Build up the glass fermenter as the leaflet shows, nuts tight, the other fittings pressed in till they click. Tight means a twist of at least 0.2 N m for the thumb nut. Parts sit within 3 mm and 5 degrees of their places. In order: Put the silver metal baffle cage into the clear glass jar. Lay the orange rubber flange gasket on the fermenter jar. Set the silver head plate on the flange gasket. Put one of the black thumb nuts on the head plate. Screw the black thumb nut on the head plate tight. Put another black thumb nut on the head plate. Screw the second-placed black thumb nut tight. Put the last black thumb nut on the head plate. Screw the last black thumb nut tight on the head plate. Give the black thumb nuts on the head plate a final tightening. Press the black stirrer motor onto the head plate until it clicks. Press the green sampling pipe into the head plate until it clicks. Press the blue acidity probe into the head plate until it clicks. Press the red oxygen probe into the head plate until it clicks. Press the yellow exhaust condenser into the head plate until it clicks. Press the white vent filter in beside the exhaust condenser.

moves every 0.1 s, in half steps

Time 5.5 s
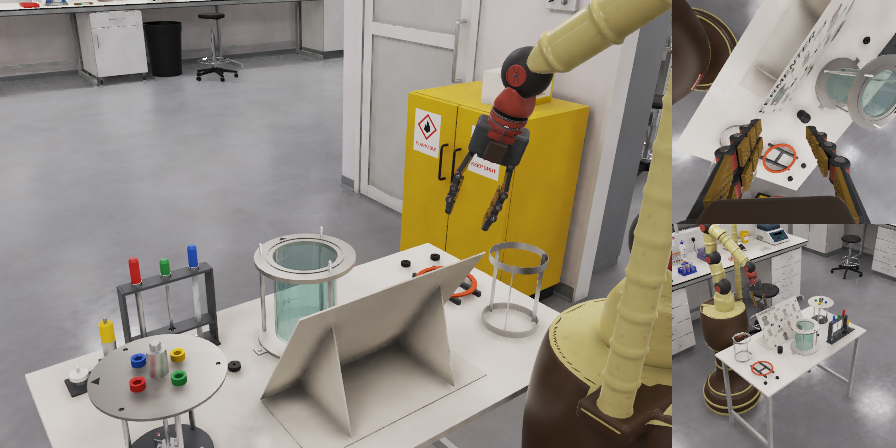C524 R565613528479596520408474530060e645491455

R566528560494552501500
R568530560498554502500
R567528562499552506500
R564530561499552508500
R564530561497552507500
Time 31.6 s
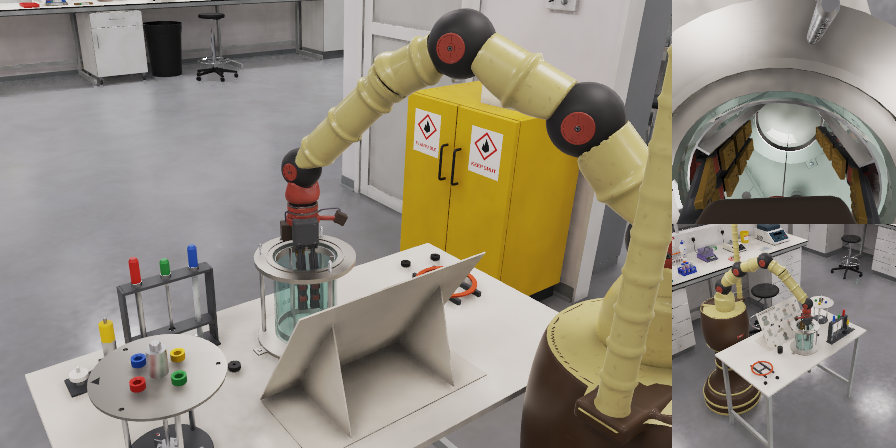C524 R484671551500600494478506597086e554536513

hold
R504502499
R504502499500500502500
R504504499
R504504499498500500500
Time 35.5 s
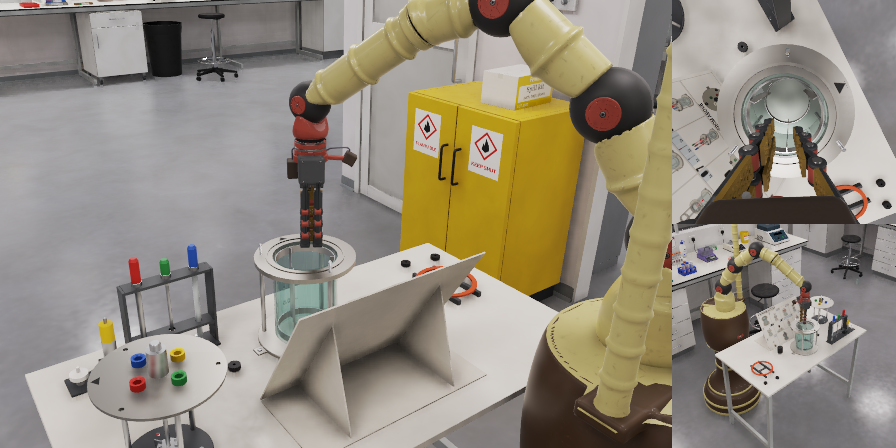C524 R487638552498600496490504599025e567518507

R555472518513550506500
R554482520516548510500
R554490520514548514500
R551494518513548518500
R551498518511546520500
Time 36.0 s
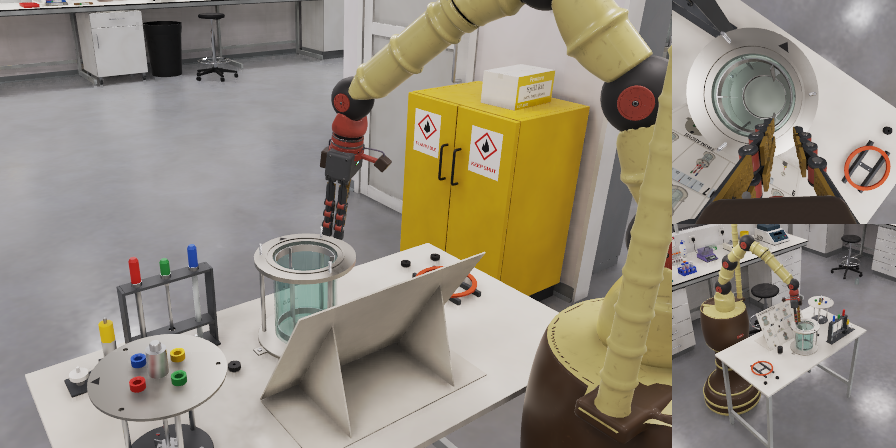C524 R501634557488599510534495594025e581508501

R551500518510546523500
R551502518508546525500
R553500518504546526500
R555502518502546524500
R555502518497546523500
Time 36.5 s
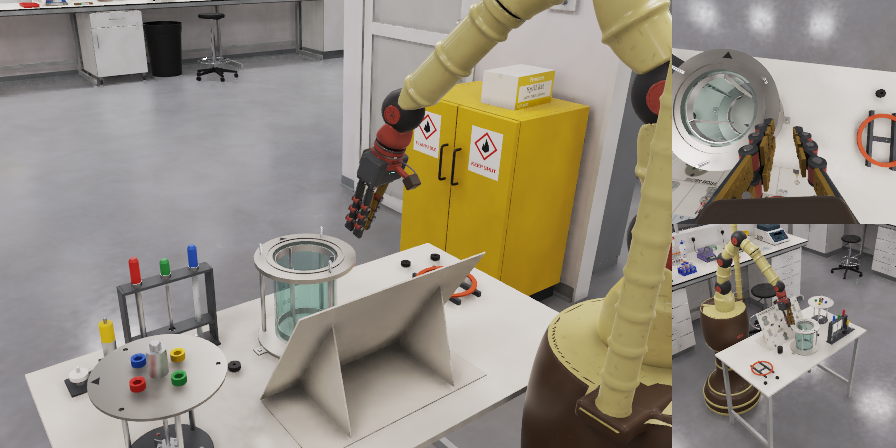C524 R516635563473593524573504568025e594502497

R555504518495548517500
R558502521492550513500
R560504519490550512500
R562506521488550512500
R562506521487550510500
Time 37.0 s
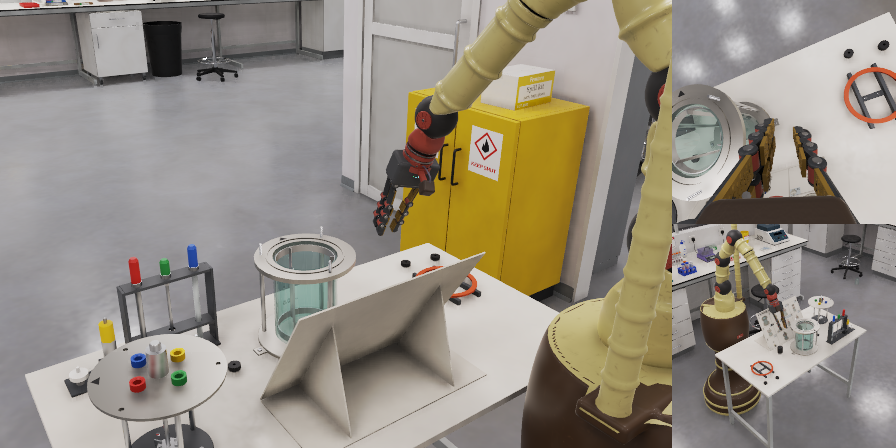C524 R531637568472592528594520528025e602500496

R562510521487550510500
R562514523489550510500
R565518524489550510500
R567522526491550509500
R569528526491550507500
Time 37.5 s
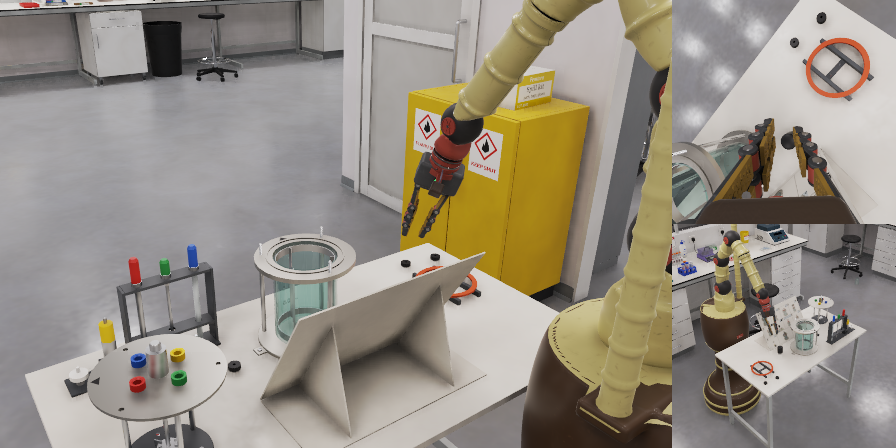C524 R547643574476592531593530481025e606500499

R569534528490552504500
R569540530491552497500
R567546528492548487500
R565552526494542477500
R563556529497540468500
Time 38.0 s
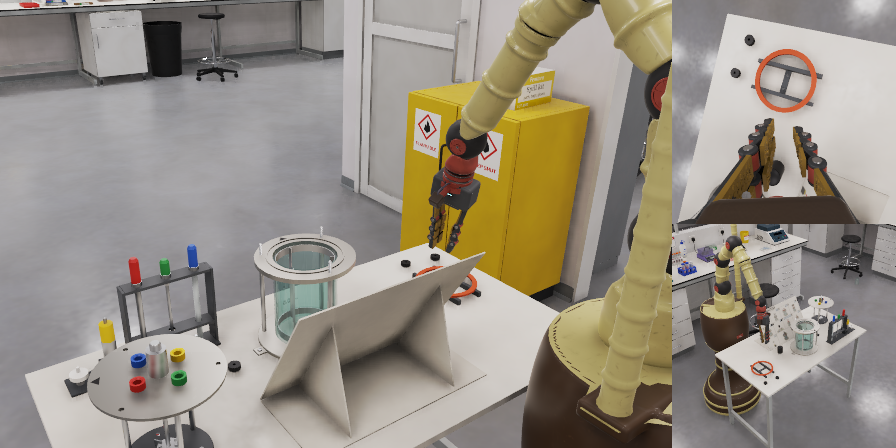C524 R564656582498596529579520441025e603506507

R562562531498536464500
R558574531500530464500
R554582532503524465500
R544580525503516477500
R532568521502508489500
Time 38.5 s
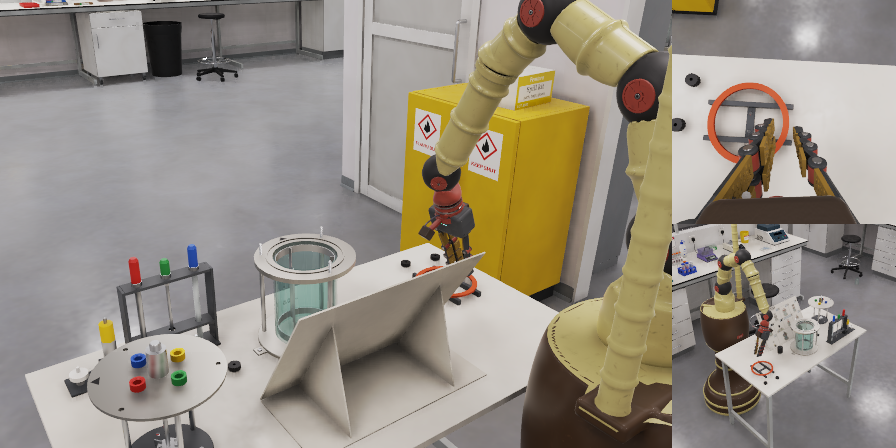C524 R577676590528593524565500424025e591524524

R520540511
hold
hold
hold
hold
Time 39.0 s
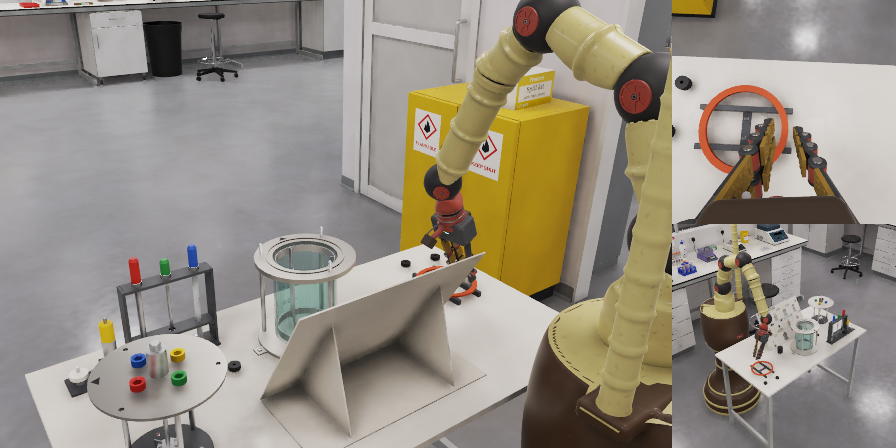C524 R579680590529592525565500424025e590528527

hold
R500500502
hold
hold
hold
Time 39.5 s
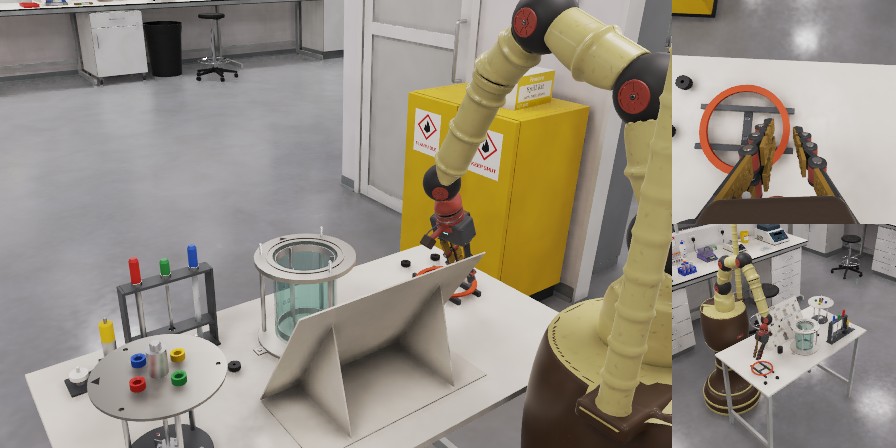C524 R579680591529592525565500424025e590528527

R513524504
R522548509
R522556511500500498500
R514540510
R511520502
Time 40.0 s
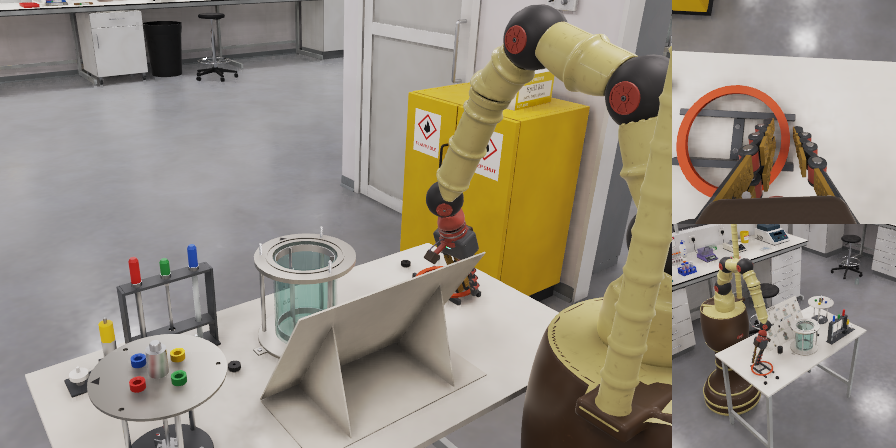C524 R582691593530592525565499424025e588536533

hold
hold
R502498500
R500498500500500500475
R502498500
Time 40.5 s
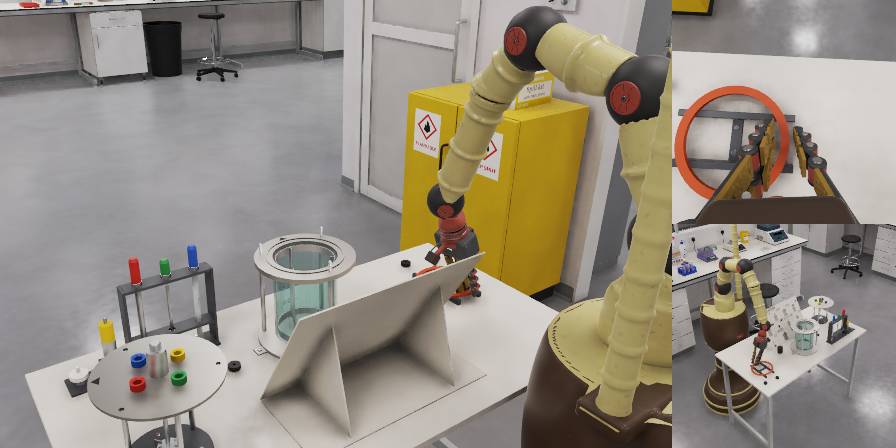C524 R582691593530592525565499424025e589536533

hold
hold
hold
hold
hold
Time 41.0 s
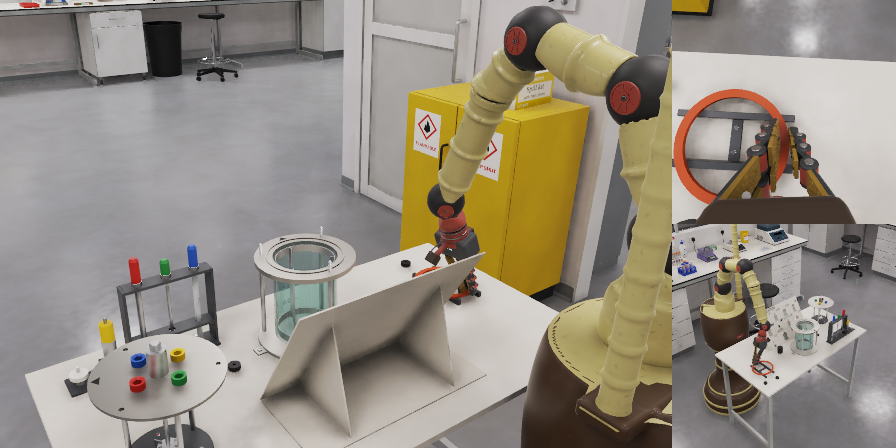C524 R583691593530592525565499424012e589536533

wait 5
R502496498
hold
hold
hold
R500460500500498502500
R498420498
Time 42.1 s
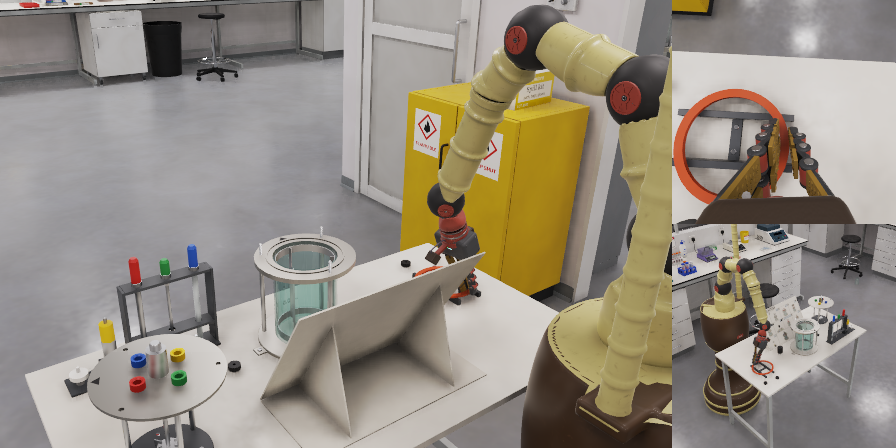C524 R582689593530592525566500424011e589534532

R491392495498494502500
R484390490496490501500
R470390491494484501500
R457396486492478501500
R447402482492472501500
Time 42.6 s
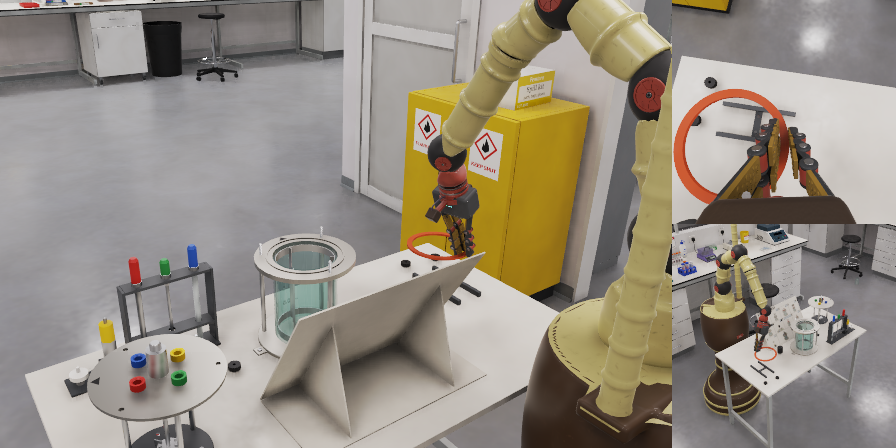C524 R576661591525593526574499433011e596516518

R436408478492466503500
R425416473490458504500
R418426470491454506500
R412438469491450506500
R408446468493448505500
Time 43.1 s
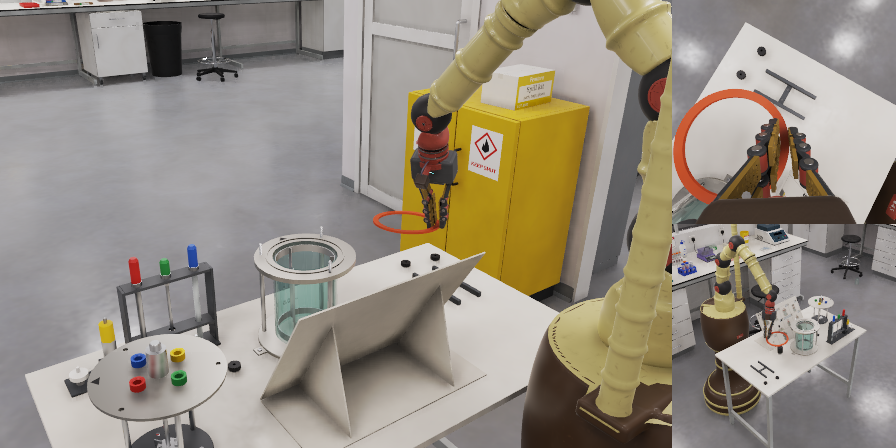C524 R556641584512595527594498465011e598506505

R406454468495446505500
R406460466497446507500
R406466466499446506500
R408468466501446506500
R408470468501446508500
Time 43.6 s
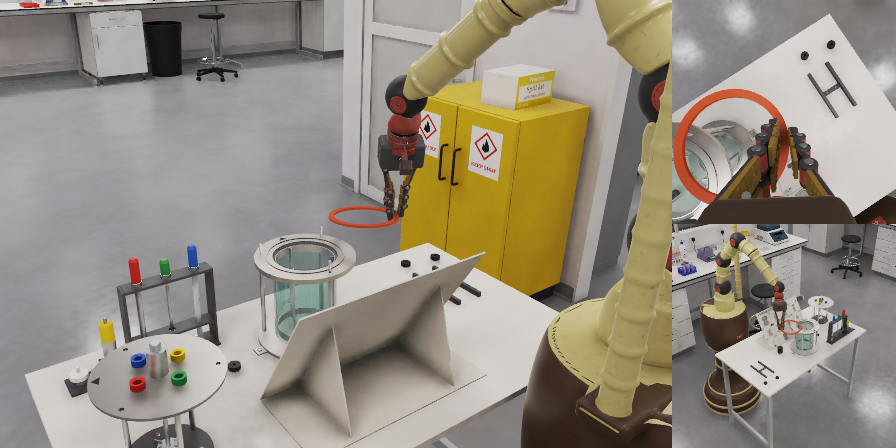C524 R531631575496596528599500513011e596503499

R406470468503446508500
R406474466507446505500
R406478466509446507500
R408494468509448507500
R418512470509452507500
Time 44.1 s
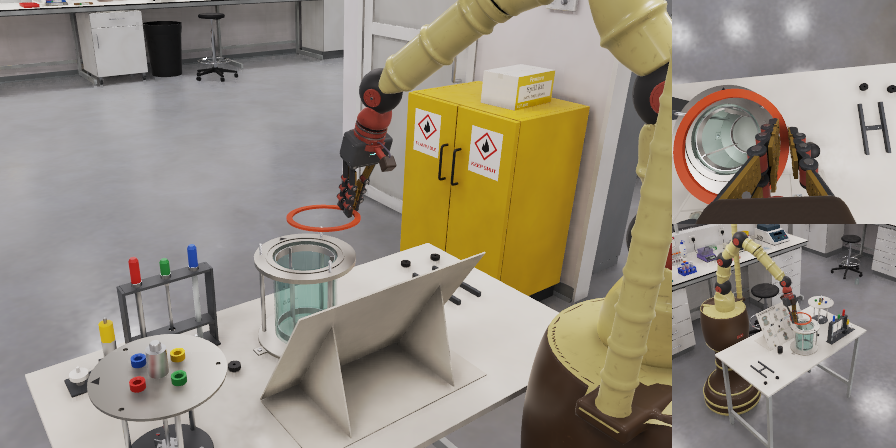C524 R506626567479593529582501557011e591504496

R442534479507466505500
R470540487505480503500
R491528493
R500508498
R504496499500500502500
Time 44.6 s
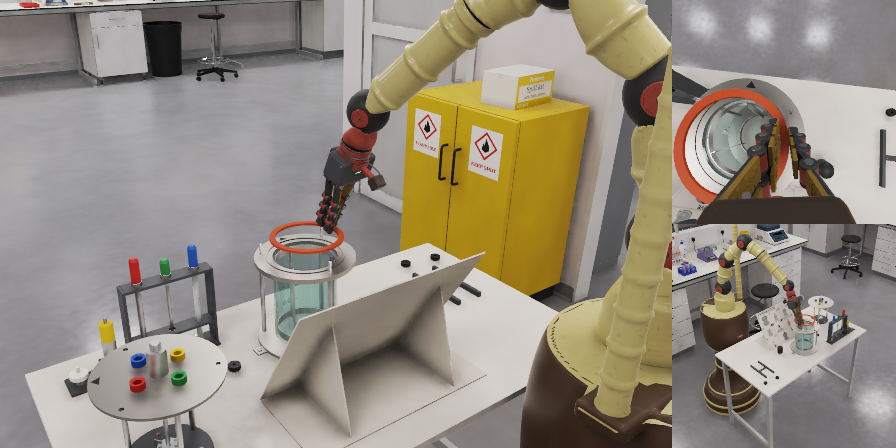C524 R497634564473592528571500570011e586507498

hold
hold
R494518503503500495500
R491538506505500493500
R494544503
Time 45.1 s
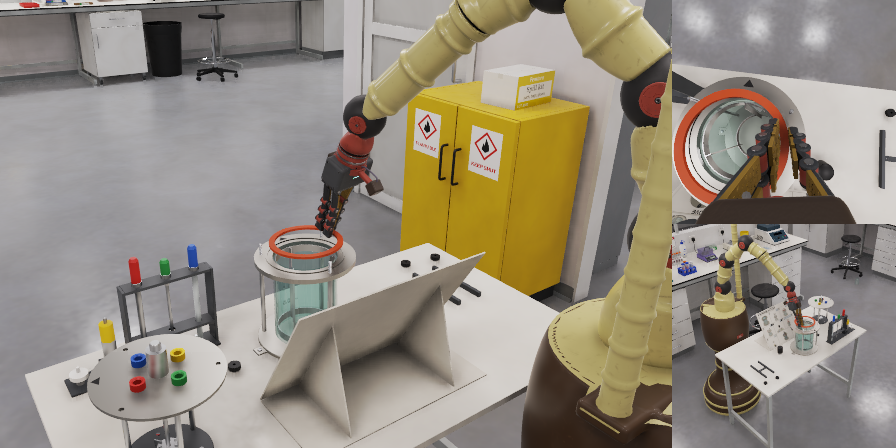C524 R497638565475592530571497570011e582510499

R500530500502500500500
R506512499
R506500499
R504496499
hold
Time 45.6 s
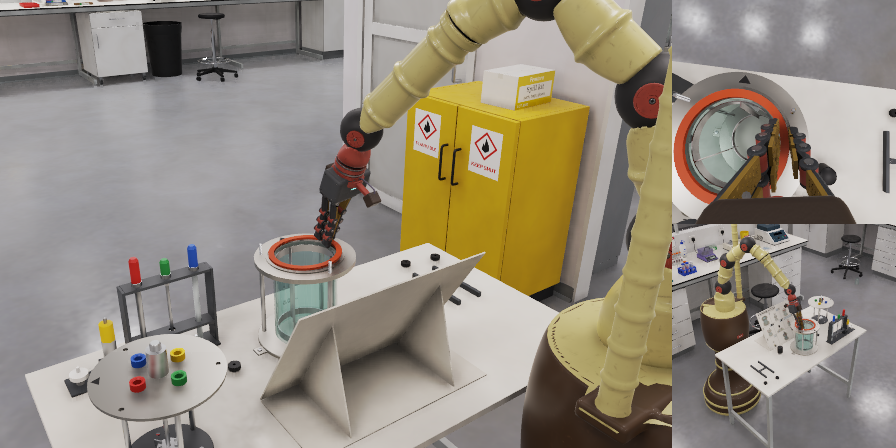C524 R496643565475592530571496570011e580512500

R502498500500500500514
hold
hold
hold
hold
hold
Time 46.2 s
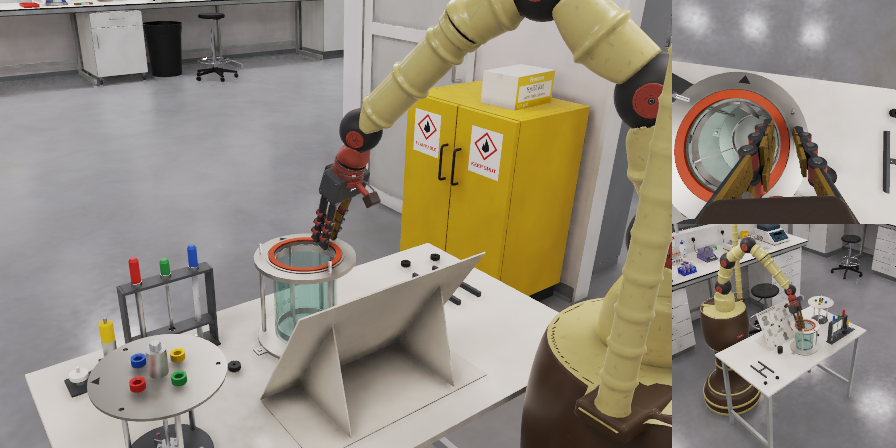C524 R496643565476592530571496570025e580512500

hold
hold
R507464483500498500531
R509434464500494500500
R492430434498484500500
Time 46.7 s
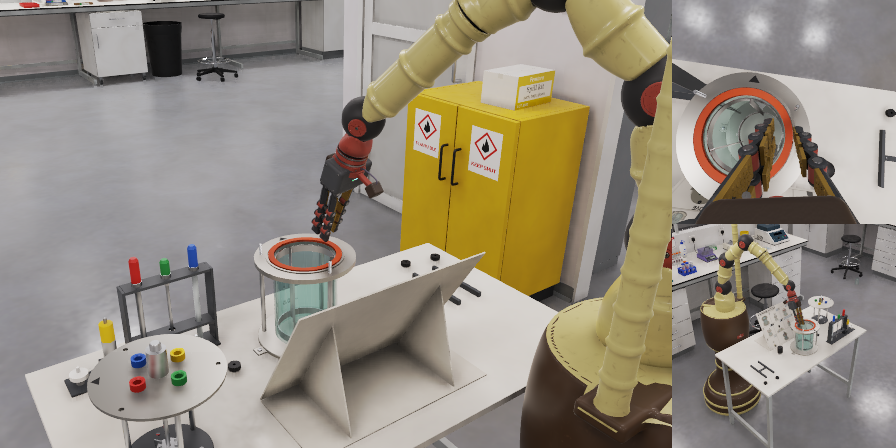C524 R497635560474592530569496572025e584508496

R472456409496476499500
R450476401494468503500
R444488400495466505500
R444492400497466507500
R445490397499466508500
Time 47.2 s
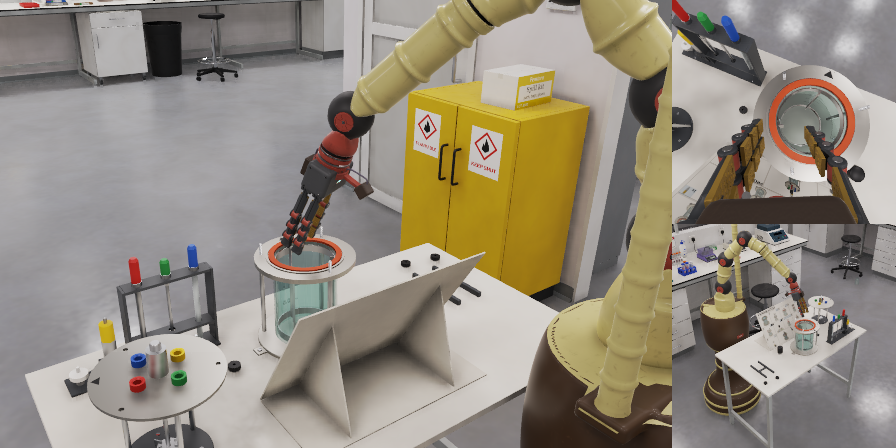C524 R483630534465592519546499589056e585505488

R447488395501466506500
R445488395501466504500
R443490398502466502500
R443492398504466501500
R443490398504466501500
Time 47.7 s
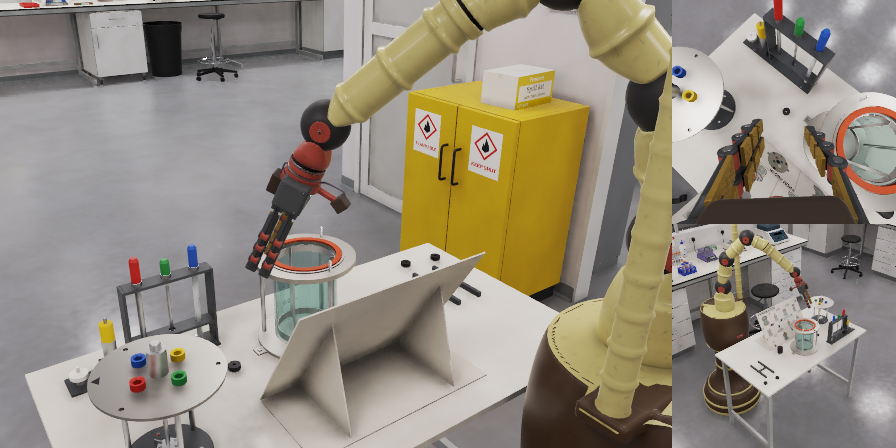C524 R467628507459591511518496598056e581506480

R445490397504468499500
R445488397502468498500
R445490397499466496500
R445490397495466495500
R447492397493466493500
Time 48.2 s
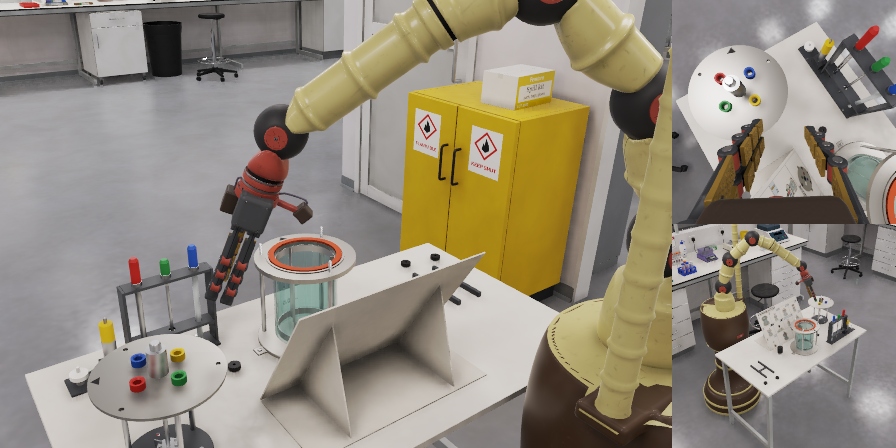C524 R452626481462592500489495599056e571510473

R446494399491466495500
R446500403490468500500
R454516424492474503500
R463526447497482505500
R481520473
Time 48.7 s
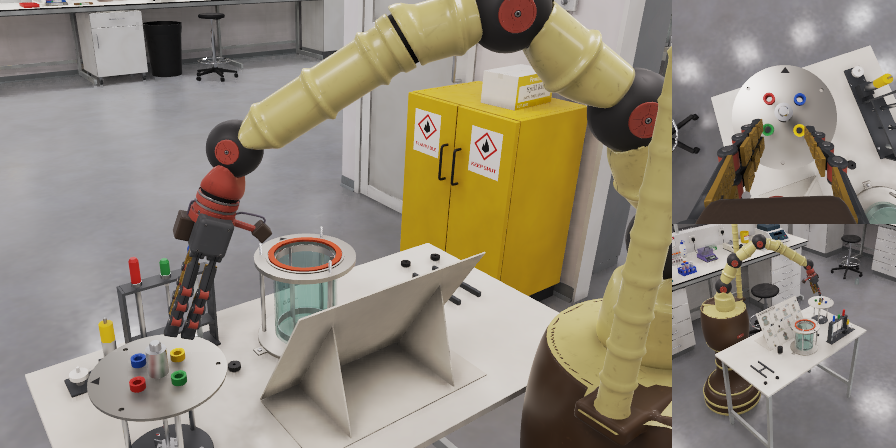C524 R439630461464592488467499594056e559518469

R494504491
hold
hold
hold
hold
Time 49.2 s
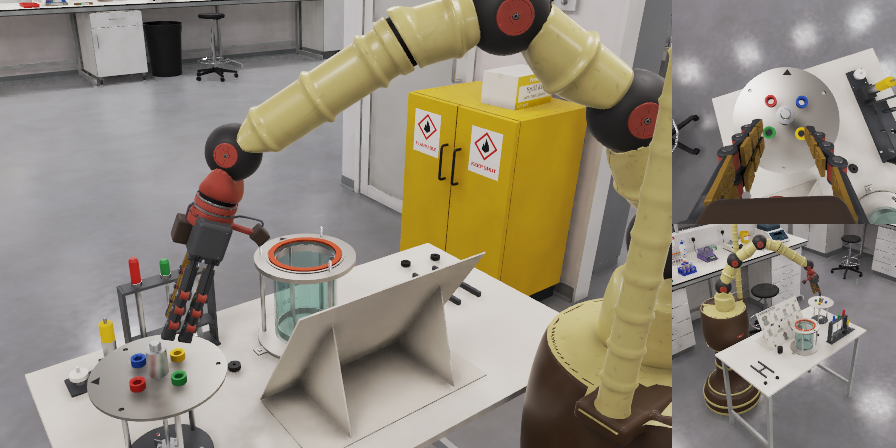C524 R439630461463592487467499594056e558519468

R485516496498500500500
R471534494498498500500
R469550495
R475548494
R487538492
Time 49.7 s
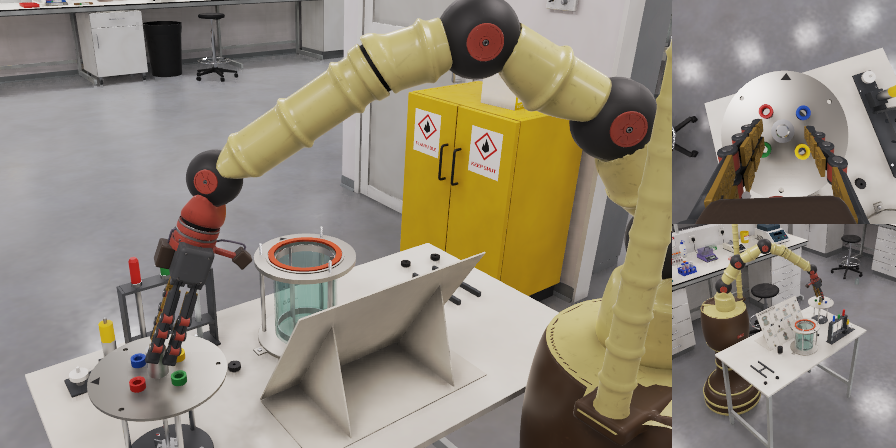C524 R432641460464592486466501594056e550526468

R493524493
R498510498
R500502500
hold
R504496499
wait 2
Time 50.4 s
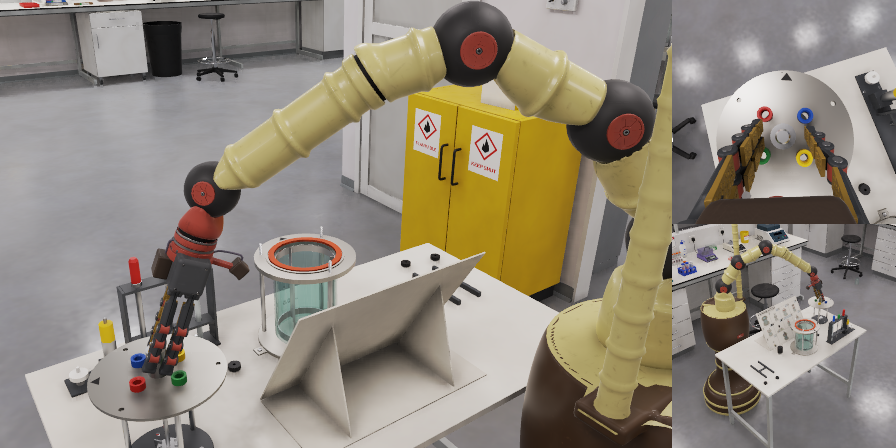C524 R431644459463592486466500594056e548529468

hold
R504494499
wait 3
R504496501500500500460
R504496501500500500460
R504496499500500500460
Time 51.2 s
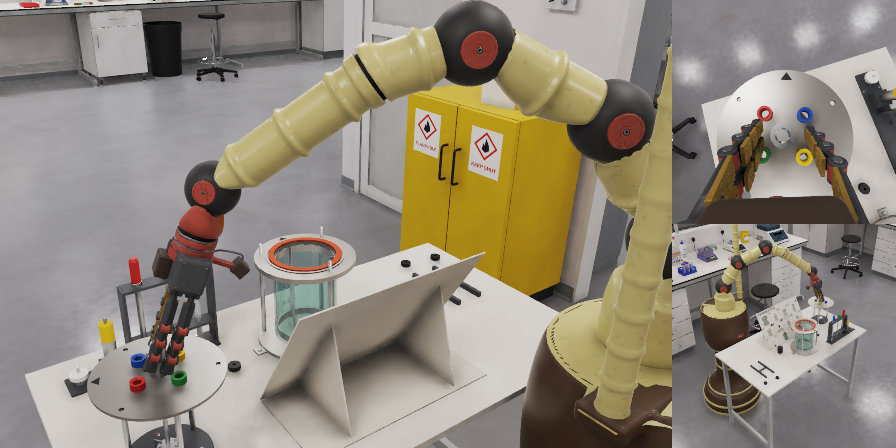C524 R431644459463592486466500594056e548529468

hold
hold
R502496500500500500460
R502496500500500500460
R504496499500500502460
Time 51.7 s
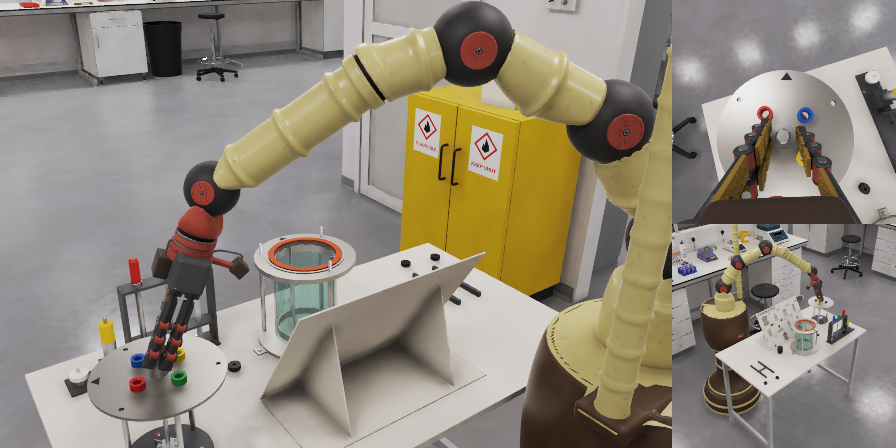C524 R431644459464592486466500594032e548529468

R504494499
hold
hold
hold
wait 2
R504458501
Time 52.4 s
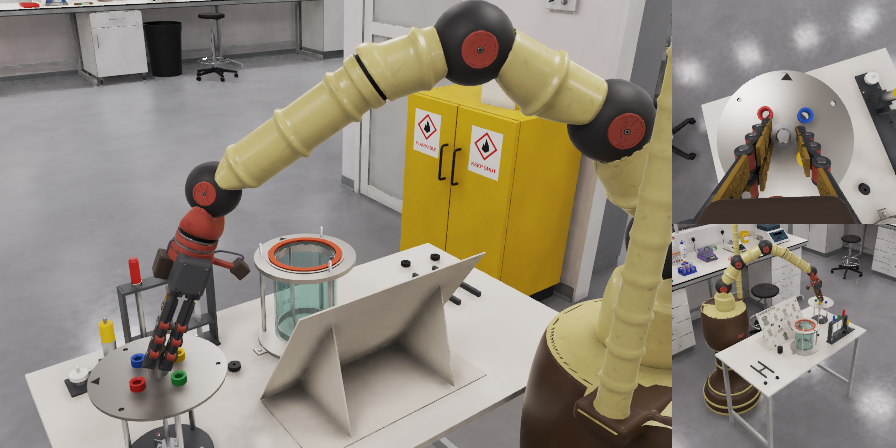C524 R431644459463592487466500594031e549529468

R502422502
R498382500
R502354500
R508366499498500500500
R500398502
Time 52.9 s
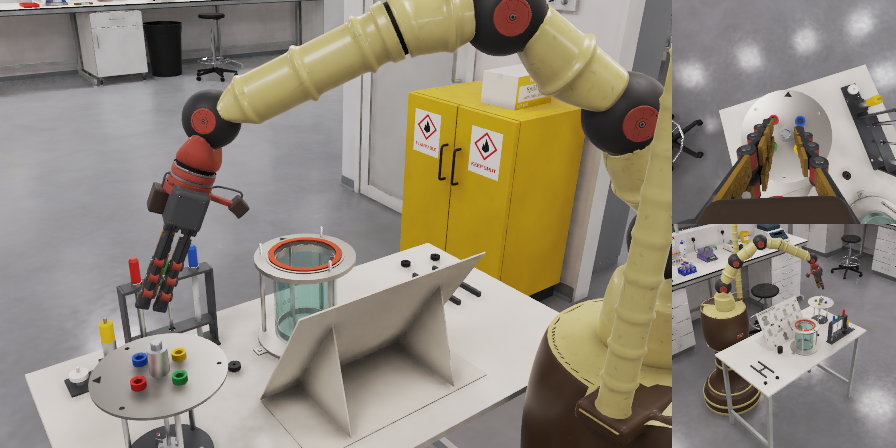C524 R432615459462592486466500594024e557519468

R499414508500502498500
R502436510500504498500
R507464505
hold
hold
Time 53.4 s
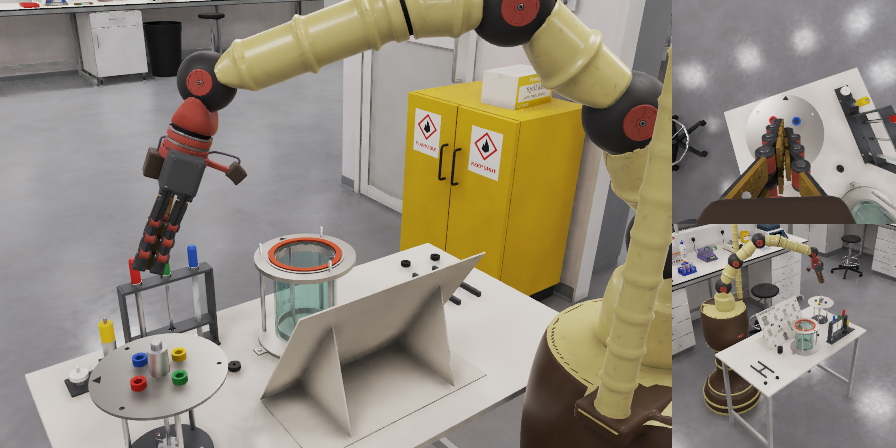C524 R432605461463592487468501595000e560516468

R502496500
hold
R506500499500500500540
R512524500500500500540
R516554501500500500540
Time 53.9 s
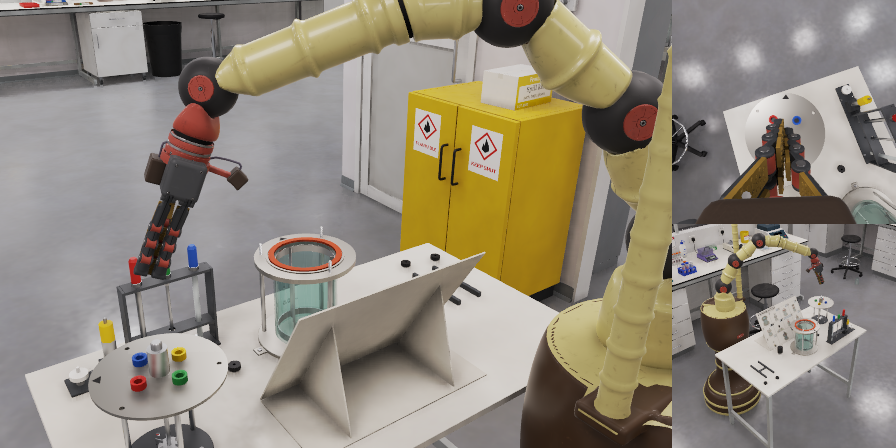C524 R433609461463592487468501595000e560516468

R521578503500500500540
R521584505500502502540
R523578504500502502540
R521560503502500502540
R512532500502500500540
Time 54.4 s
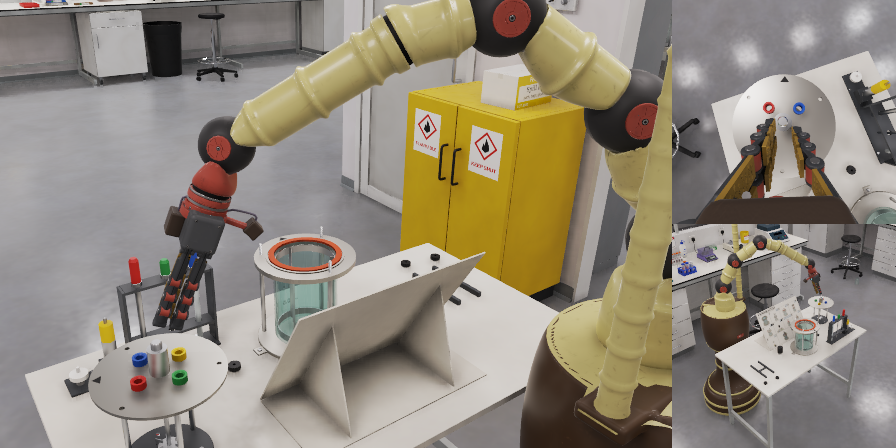C524 R437629462463592488468500595026e558519469

R506510499500500500535
hold
hold
hold
R495518497
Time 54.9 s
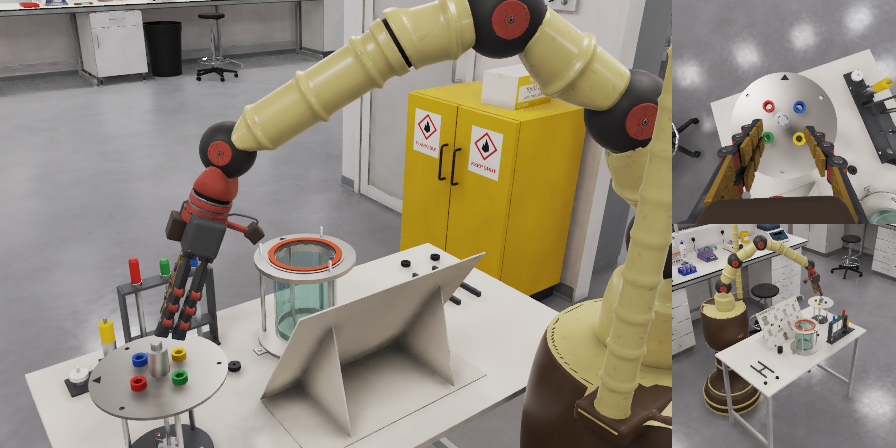C524 R437629462463592488468500595056e557520469

R487540492
R482554491
R483546493
R489536494
R493524495
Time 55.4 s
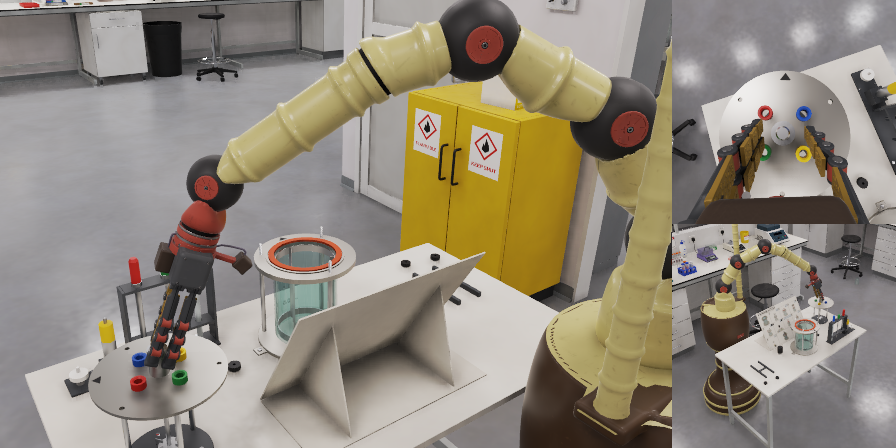C524 R432642460463592488468500595056e550527468

R500512498
hold
hold
R502494500
hold
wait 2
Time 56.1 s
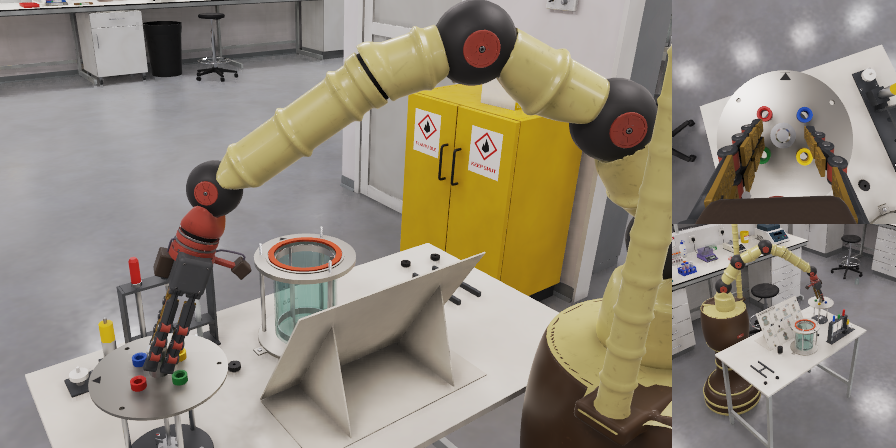C524 R431643460463592488468500595056e549529468

R502496500
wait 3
R504496499500500500460
R504496499500500500460
R504496499500500500460
hold
R502496500500500500460
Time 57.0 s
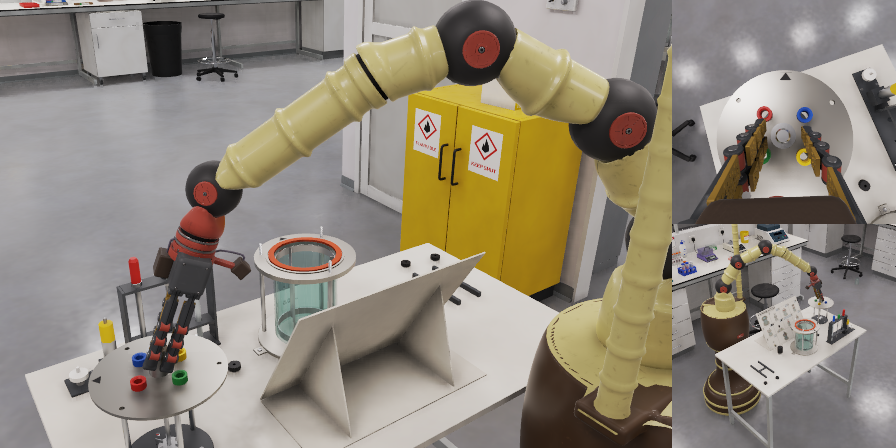C524 R431644460463592488468500595048e549529468

R502496500500500500460
R504496499500500500461
hold
hold
hold
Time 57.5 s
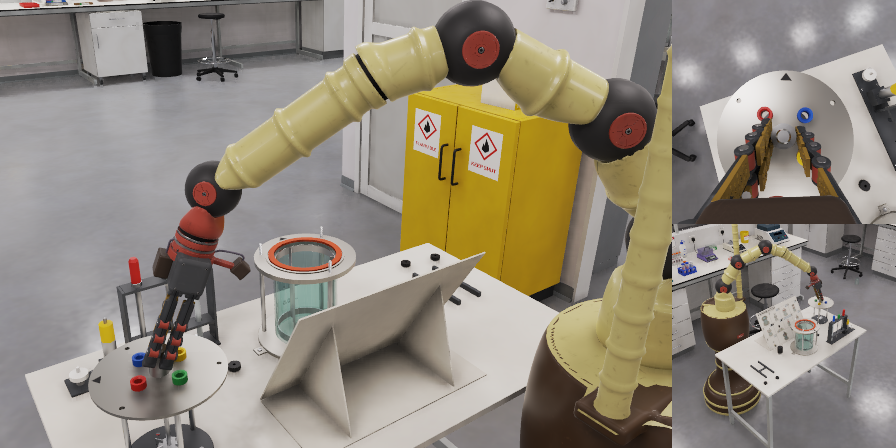C524 R431644459463592488468500595031e549529468

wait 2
R504490501
R504482501
R504476501
R502470500
R502464500
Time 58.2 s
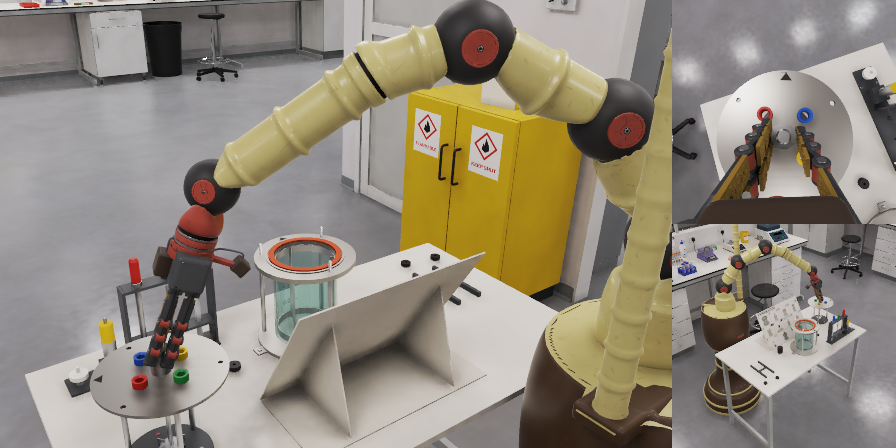C524 R431643460464593488468500595031e549528468

R500460500
R502468500
R504468499
hold
hold
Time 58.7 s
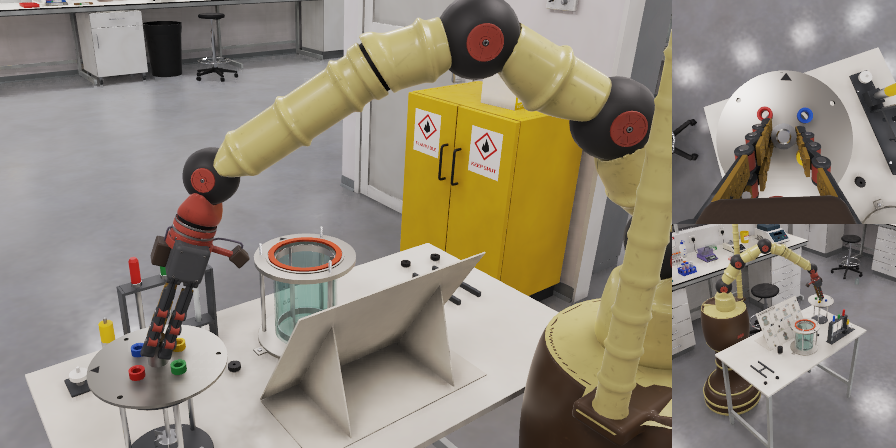C524 R431639460464592488468500595031e551526468

hold
hold
R504476501
R506466501
R504454499
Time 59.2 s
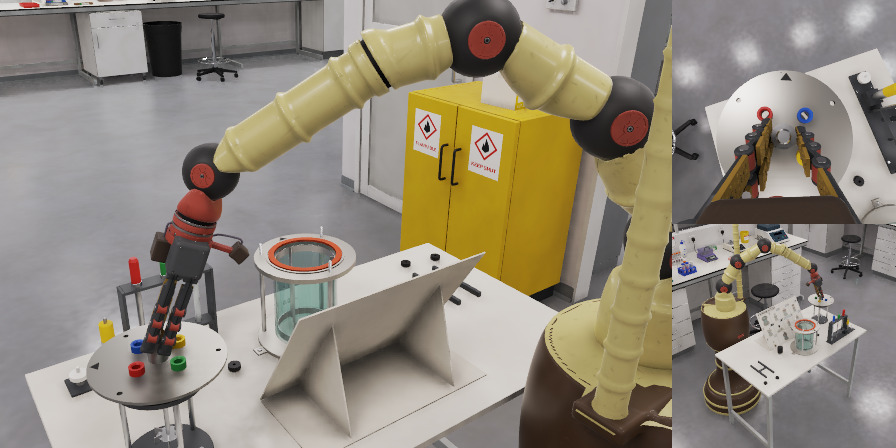C524 R431636460464592488468500595031e551526468

R504446499
R504436499
R504428499
R504416499
R502406500
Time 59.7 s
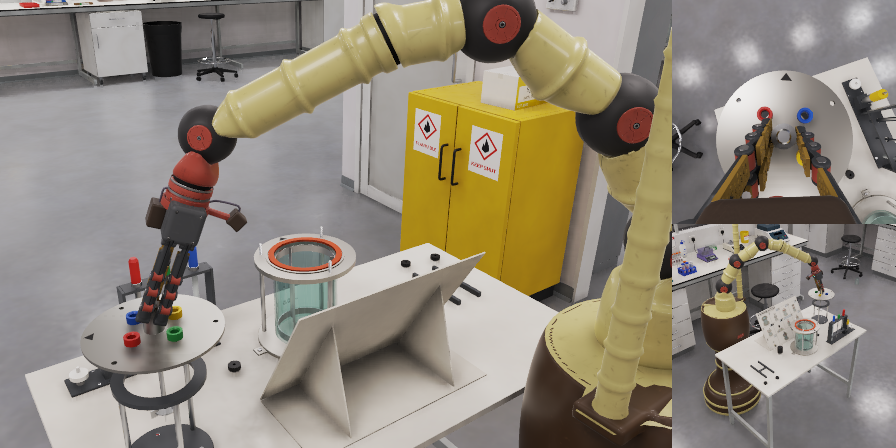C524 R431621459464592488468500595031e555521468

R502400500
R505400503
R510400511500504502500
R516402524500508502500
R529418542500516500500
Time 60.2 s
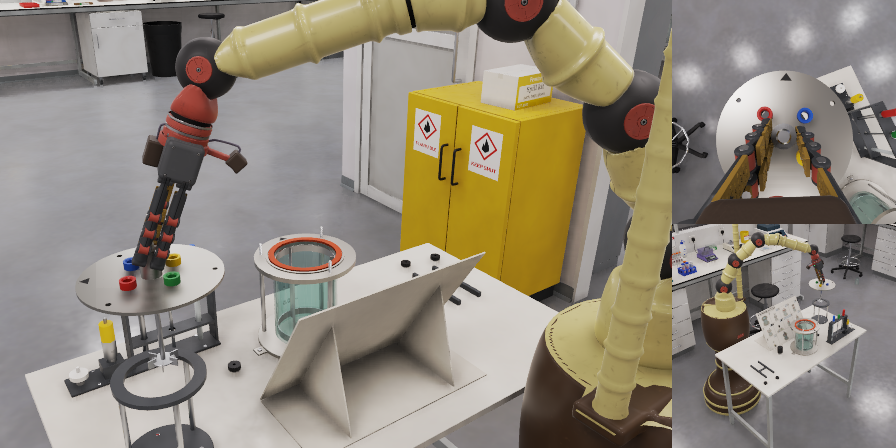C524 R433599463463592489472500596031e562514468

R540436561499522496500
R548458571499526494500
R547468578499528496500
R549478577499530496500
R551482577499530496500
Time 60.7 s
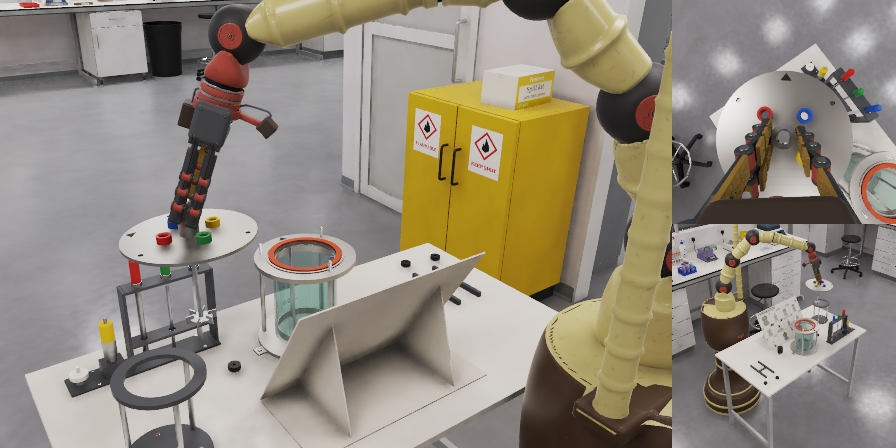C524 R444592482466594498498502600031e571508473

R551484577501528496500
R551484579502528498500
R551482577502530498500
R551482577502530498500
R551482577502528500500
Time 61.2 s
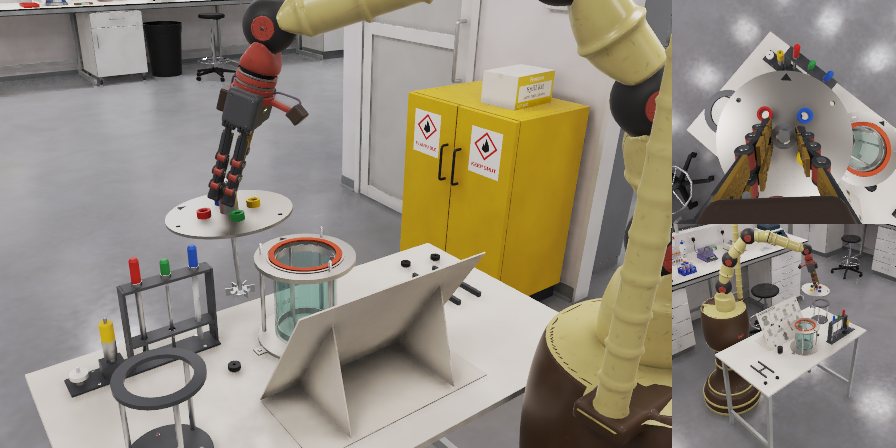C524 R457591503469595507525501597031e579504477

R551484577502528500500
R551484579502530500500
R551482577502530500500
R551482577502530502500
R551484577502530502500
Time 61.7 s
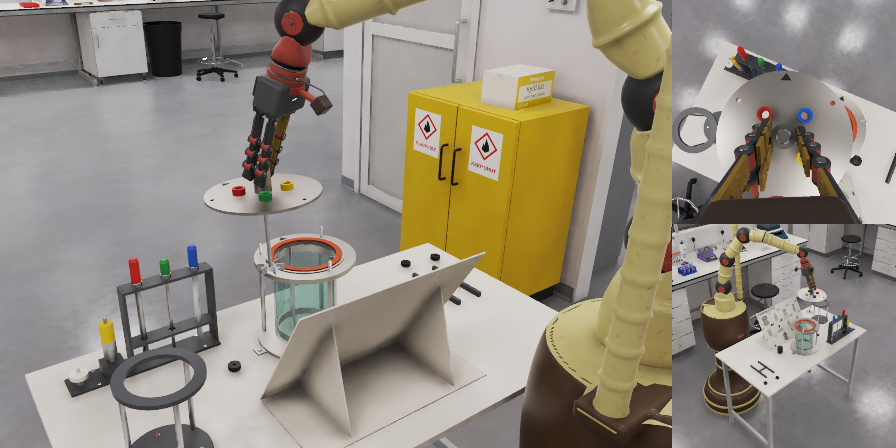C524 R469590524472595517551500586031e586501481

R549484577502528502500
R549486577502528502500
R549492577505528503500
R548502573505528503500
R547518566505526503500
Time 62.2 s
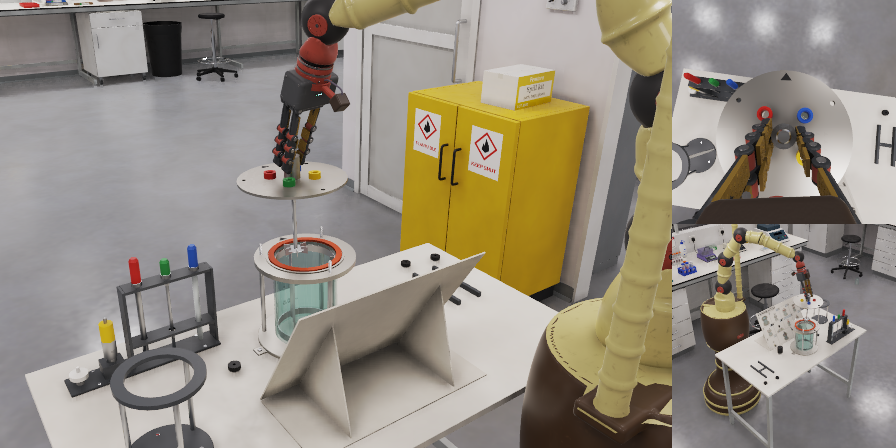C524 R481592545475593526571500570031e591500485

R539538555503522504500
R525558532502514502500
R514572512
R506572499
R505564495
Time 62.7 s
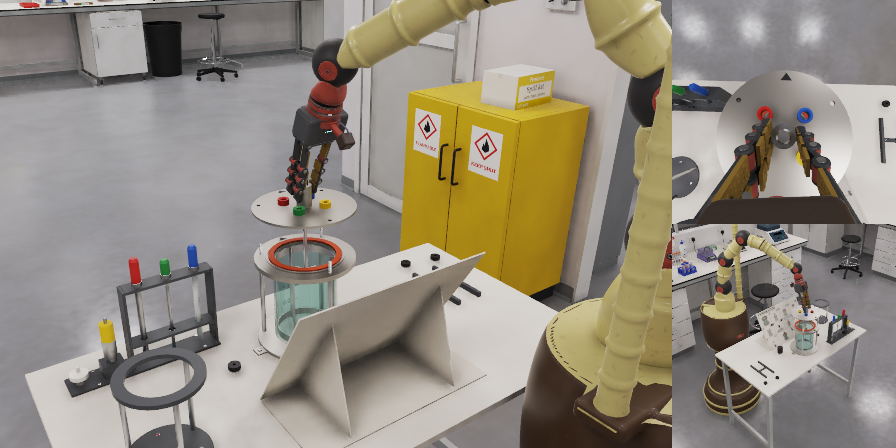C524 R485612551477593529577500563031e588503489

R505552495
R507544495
R507534495
R506526497
R504516497
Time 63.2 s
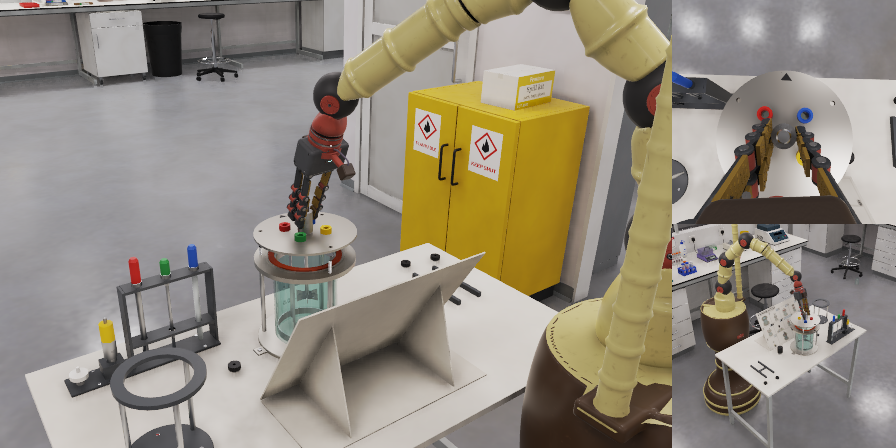C524 R485625551477593529577500564031e583507491

R504506497
R504496497500500502500
hold
R506486497
hold
